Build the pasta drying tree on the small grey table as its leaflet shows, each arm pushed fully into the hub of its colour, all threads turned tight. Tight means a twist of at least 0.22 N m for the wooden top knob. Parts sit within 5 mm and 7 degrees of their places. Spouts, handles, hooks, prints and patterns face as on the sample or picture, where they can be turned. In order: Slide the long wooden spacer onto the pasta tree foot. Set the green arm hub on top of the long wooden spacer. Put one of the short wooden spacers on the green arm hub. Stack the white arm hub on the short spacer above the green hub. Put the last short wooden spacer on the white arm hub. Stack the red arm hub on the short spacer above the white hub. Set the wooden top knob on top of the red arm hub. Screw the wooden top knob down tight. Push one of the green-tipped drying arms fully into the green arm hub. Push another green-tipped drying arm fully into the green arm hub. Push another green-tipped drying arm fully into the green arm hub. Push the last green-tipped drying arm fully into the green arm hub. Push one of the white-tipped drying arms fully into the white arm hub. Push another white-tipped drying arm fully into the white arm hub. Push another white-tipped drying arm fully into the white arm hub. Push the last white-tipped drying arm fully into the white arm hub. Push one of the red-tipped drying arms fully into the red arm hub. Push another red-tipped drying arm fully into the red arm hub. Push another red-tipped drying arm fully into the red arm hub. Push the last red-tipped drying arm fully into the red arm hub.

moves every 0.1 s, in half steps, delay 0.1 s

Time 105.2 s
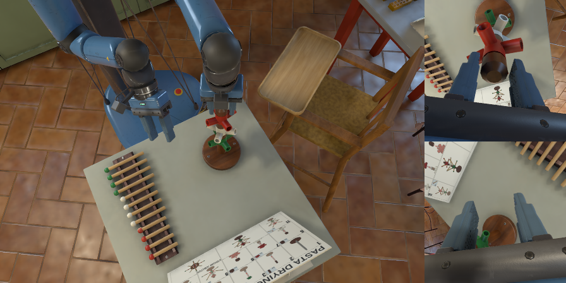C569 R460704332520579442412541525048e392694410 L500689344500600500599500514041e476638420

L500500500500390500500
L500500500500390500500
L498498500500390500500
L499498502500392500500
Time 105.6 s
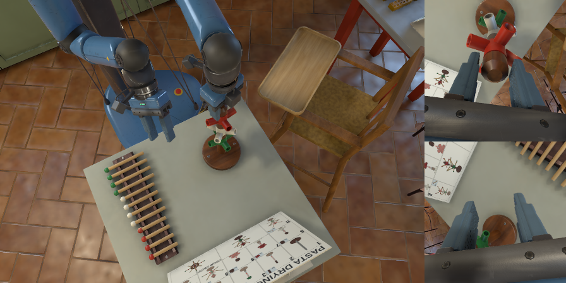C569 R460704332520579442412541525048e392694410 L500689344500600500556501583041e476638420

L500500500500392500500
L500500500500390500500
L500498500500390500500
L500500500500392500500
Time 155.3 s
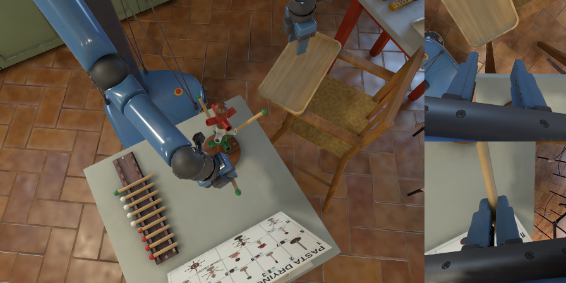C569 R510730314547588513575453546010e431676367 L559707407513599500532496405044e495671459

R530496521492484494500
R514500521495490495500
R501502520497496497500
hold
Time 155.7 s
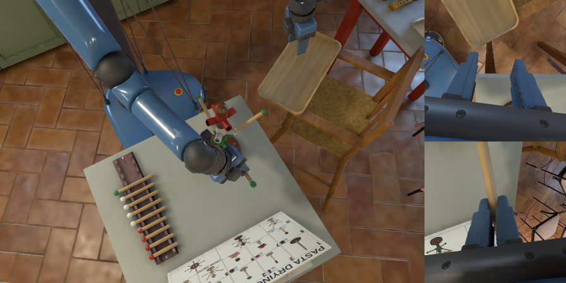C569 R516730318549586513568453556010e431677369 L559707407513599500532496405044e495671459

hold
R500500500
hold
R498500500500500500495
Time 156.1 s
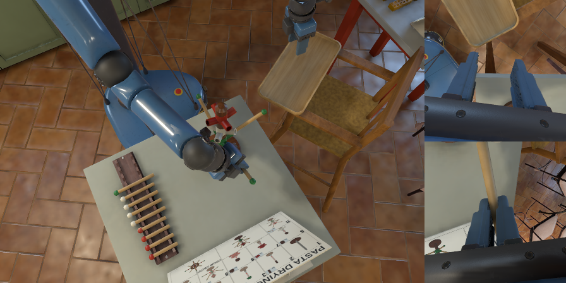C569 R515730319549586513568453556010e431677370 L559707407513599500532496405044e495671459

R497500503500500500495
R496502507500500500495
R493504512
R489506515
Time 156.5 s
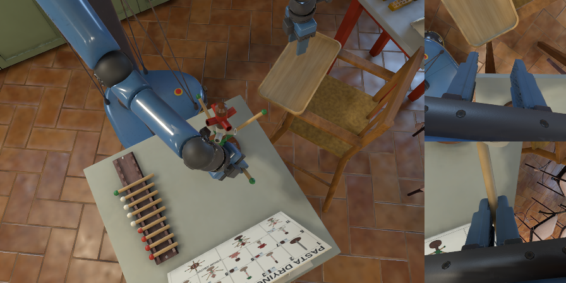C569 R515731320549586513568453556010e430678371 L559707407513599500532496405044e495671459

R490506517
R490506517
R489510521
R488510524
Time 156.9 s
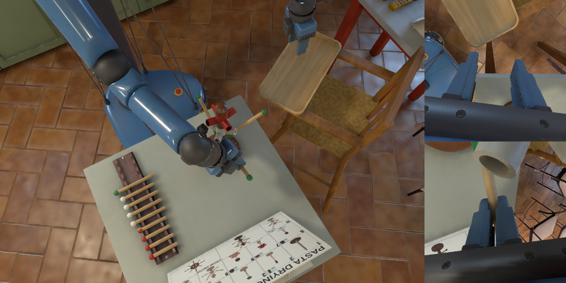C569 R513732323550586512568453556010e428681374 L559707407513599500532496405044e495671459

R488510524500498502500
R488510524
R488510524
R486512526
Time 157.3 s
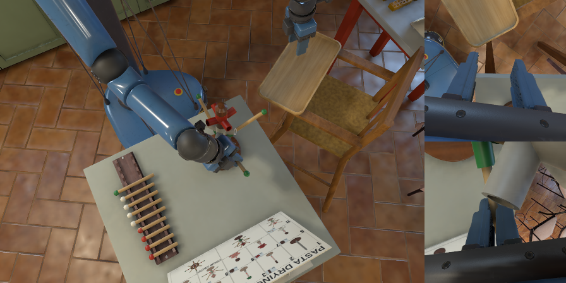C569 R512733326550586511568453557010e426683377 L559707407513599500532496405044e495671459

R486514526
hold
R486514526
hold
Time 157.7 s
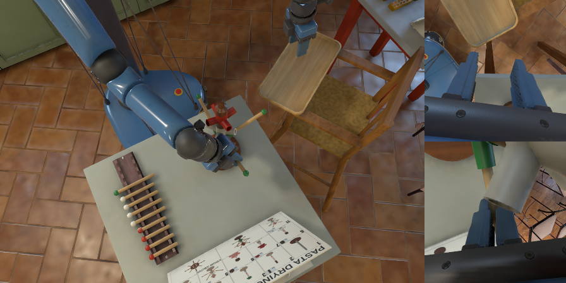C569 R511733326551585510567453557010e425683377 L559707406513599501532497405044e495671459

R488514526505496505510
R492510517
R498506507
R499504504
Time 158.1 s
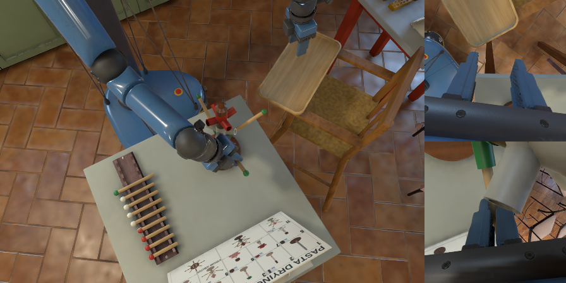C569 R512733326551585511567453557010e426683376 L559707407513599501532497405044e495671459

hold
R500498500
R498496499
R491486496
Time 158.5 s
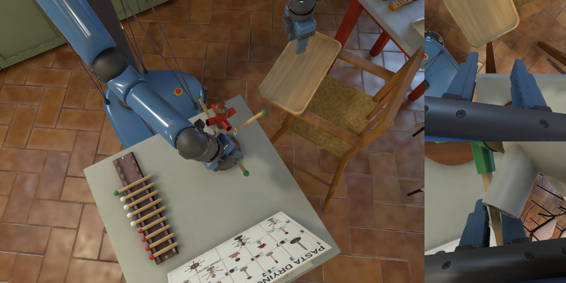C569 R511733327549586513567453557020e426682376 L559707408513599500532496405044e495671459

R481478497
R470474489498496500500
R461476477494490501500
R450490459490480501500
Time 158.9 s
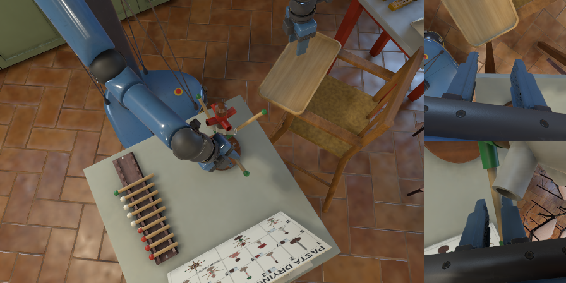C569 R506729324549586513566454559020e424683375 L559707407513599500532496405044e495671459

R439506447487472499500
R431516456485470500500
R429518473484468502500
R425520490484466502500
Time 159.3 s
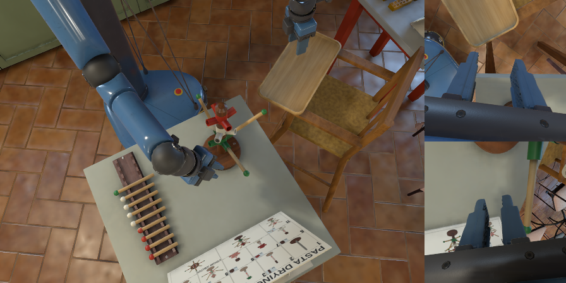C569 R492730315546588514552461576020e419683372 L559707407513599500532496405044e495671459

R423518499484466500500
R421520506484466500500
R423518505484466500500
R426520502485466500500
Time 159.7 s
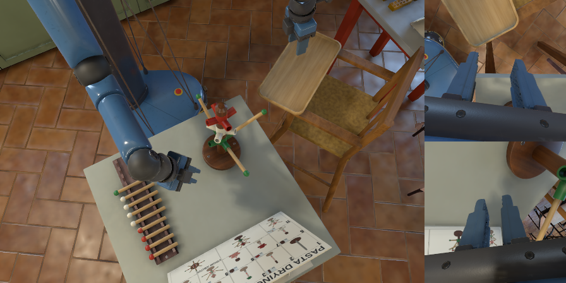C569 R476734315542590514530471591020e411687377 L559707407513599500532496405044e495671459

R428522500486466502500
R426524500486466502500
R426522500485464500500
R426524502485464500500
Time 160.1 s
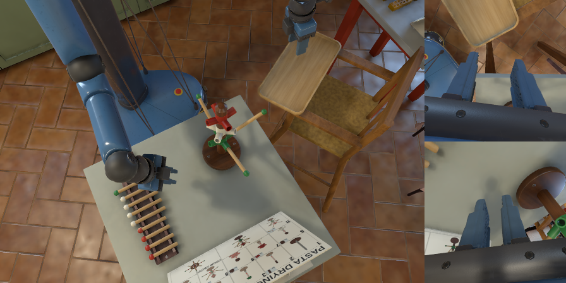C569 R459739315538591515505482598020e406689381 L559707407513599500532496405044e495671459

R426524502486466502500
R427526504488466501500
R428526502487464499500
R429528504488466501500
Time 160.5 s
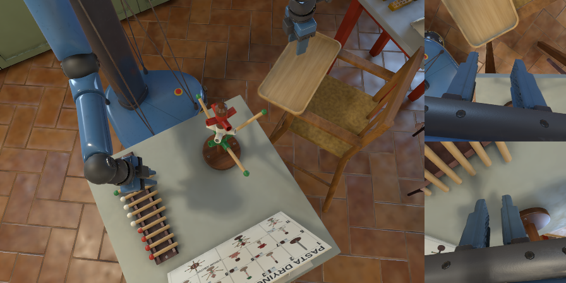C569 R443745316534593516479492597020e401691384 L559707407513599500532496405044e495671459

R435528502488468501500
R447534501492474500500
R459536502494480500500
R476530502496488501500
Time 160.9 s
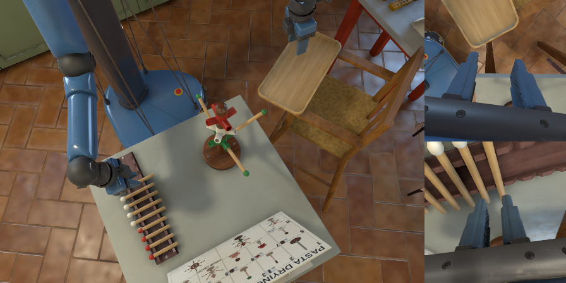C569 R430752316531594516458499591020e398691386 L559707407513599500532496405044e495671459

R490524501
R498512499
hold
hold
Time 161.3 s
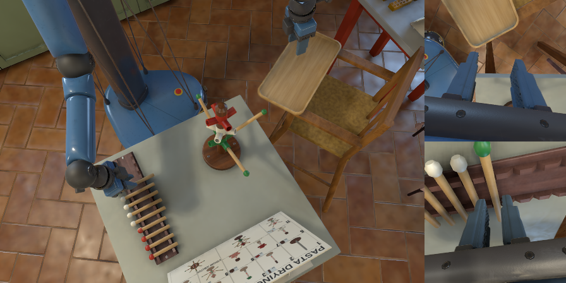C569 R427756316530594516454500589020e398691385 L559707407513599500532496405044e495671459

hold
R500510500
R500520500
R500526500
R500526500
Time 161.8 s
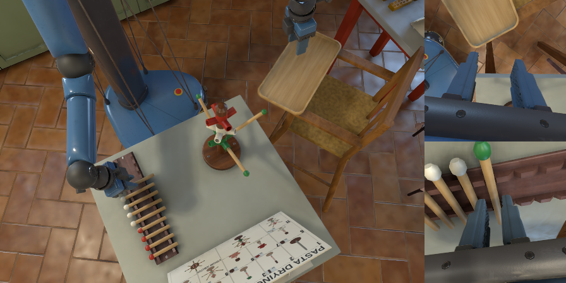C569 R427759316530594516454500589020e398691385 L559707407513599500532496405044e495671459

R500524500
R500518500498500500489
R500510500
hold
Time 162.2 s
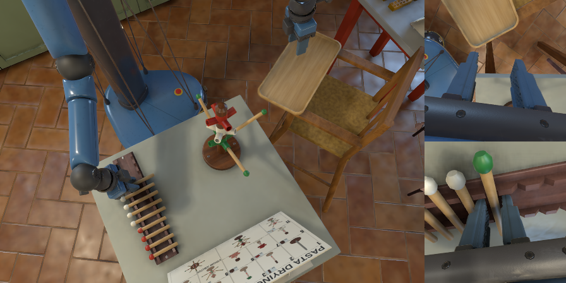C569 R427764316530594515454500589017e399691384 L559707407513599500532496405044e495671459

R500500500
hold
hold
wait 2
R500486500
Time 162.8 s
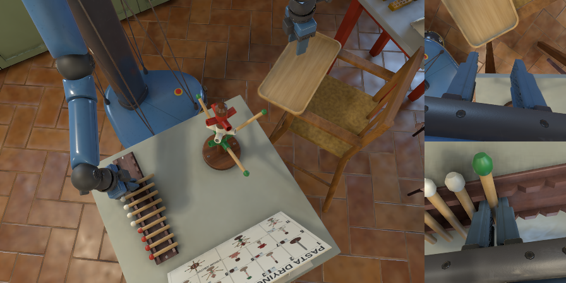C569 R427764316530594515454500589010e399691384 L559707407513599500532496405044e495671459

R502468501
R511452503496498499500
R527440508487498499500
R549432512477496500500
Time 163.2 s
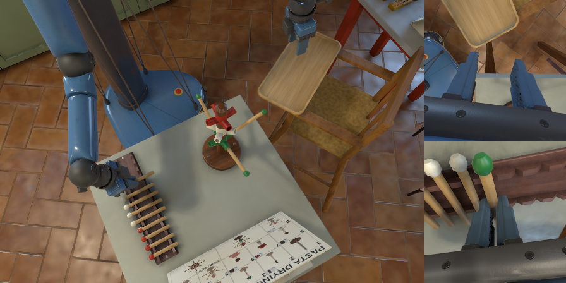C569 R430754317530595511454504589010e399692389 L559707407513599500532496405044e495671459

R567432518469494502500
R578436521466494503500
R582440522466494503500
R584446522466492503500
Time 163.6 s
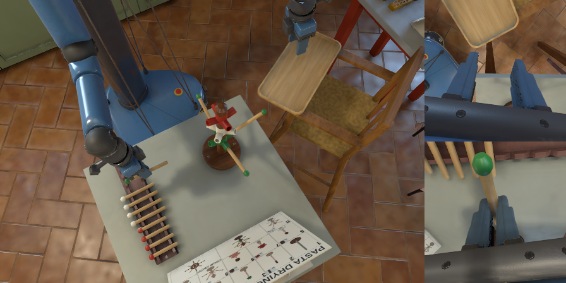C569 R446740321528595488449525583010e398694400 L559707407513599500532496405044e495671459

R586452521466492503500
R585458524468494502500
R581466527469496502500
R570478525478496502500
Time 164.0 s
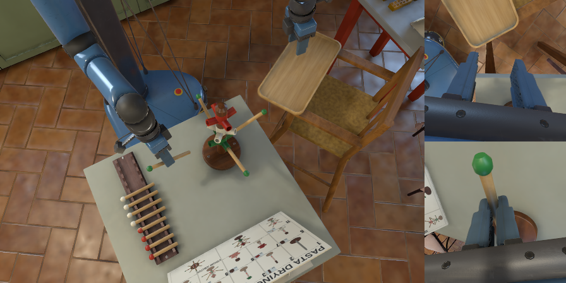C569 R465731326526590466445543571010e398694405 L559707407513599500532496405044e495671459

R555490521486496502500
R537498515
R523502511498500499500
R512502505
